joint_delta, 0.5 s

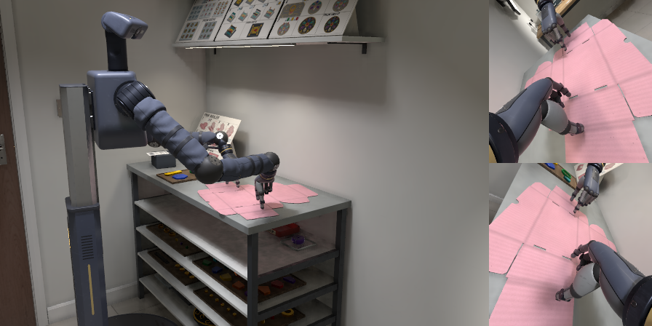R joints 38 35 -46 77 82 -63 -57, 551 -170 881, 1 4 -100, 27 96 4, 57, tips 15 -3 125, 15 94 125, 6 44 74, -10 40 66, -21 39 59. L joints 36 28 -40 77 73 -67 -55, 553 127 880, 1 -4 -100, -25 97 -4, 45, tips 15 -5 125, 15 -88 127, 6 -44 73, -10 -40 64, -21 -39 58. Torso joints 809. Base. Camera -213 -1735 1457, 40 89 -23, 91 -41 0

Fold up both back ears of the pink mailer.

R538473508421538460413489t500507498i500491491m500500500r500500501l500500500 L541478508421545471411499t500498493i500500496m500500502r500500502l500500501 B500500500
